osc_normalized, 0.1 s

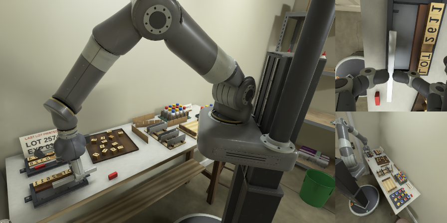R 595 193 66, 2 -3 -100, 77 -63 4, 5, tips 0 -16 158, 30 107 170, 0 12 160, -30 105 171. Base. Camera 186 667 571, 15 -91 -39, -98 -18 6

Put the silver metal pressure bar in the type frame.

[0.083, 0.046, -0.039, 0.000, 0.000, 0.000, 1.00, 0.000, 0.000, 0.000, 0.000, 0.000, 0.000, 0.000, 0.000, 0.000, 0.000, 0.000, 0.000, 0.000, 0.000, 0.000]
